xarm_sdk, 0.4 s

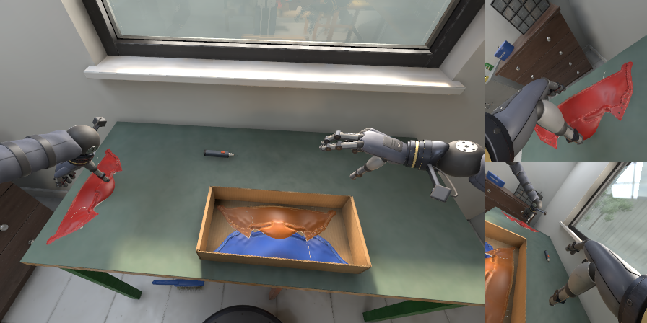R 489 -251 991, 27 51 -82, 38 72 57, 96, tips 15 -12 123, 24 106 124, 6 106 125, -10 40 66, -21 39 59. L 544 501 840, 0 0 -100, -6 -100 0, 96, tips 15 12 123, 21 -104 125, 4 -107 125, -13 -107 122, -28 -104 102. Base. Head 0 50. Camera 127 0 1422, 64 0 -77, 0 -100 0
right.set_servo_cartesian([488.8, -250.7, 991.4, 145.0, 0.0, 152.0])
right.set_gripper_position(850)
right.move_thumb(15.4, -12.3, 122.9)
right.move_index(23.8, 106.2, 123.9)
right.move_middle(6.0, 106.4, 125.0)
right.move_ring(-9.7, 40.1, 66.0)
right.move_little(-21.5, 39.0, 59.4)
left.set_servo_cartesian([543.6, 500.7, 840.5, 179.8, -0.1, -3.4])
left.set_gripper_position(850)
left.move_thumb(15.0, 12.3, 122.9)
left.move_index(21.0, -104.1, 124.8)
left.move_middle(4.0, -106.7, 125.3)
left.move_ring(-12.8, -107.2, 121.5)
left.move_little(-27.7, -104.3, 102.2)
base.move(0.0, 0.0, 0.0)
head.move(-0.1, 50.1)

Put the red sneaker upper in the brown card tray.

right.move_thumb(15.0, -12.6, 123.1)
right.move_index(24.0, 106.8, 123.9)
right.move_middle(6.0, 106.2, 125.1)
right.move_ring(-9.8, 40.4, 66.7)
right.move_little(-21.2, 39.0, 60.2)
left.set_servo_cartesian([541.4, 501.4, 810.0, 179.8, -0.1, -3.9])
left.move_thumb(15.3, 13.0, 122.8)
left.move_index(21.0, -106.8, 124.2)
left.move_middle(4.0, -107.0, 125.5)
left.move_ring(-13.0, -107.4, 121.8)
left.move_little(-27.8, -104.1, 102.0)
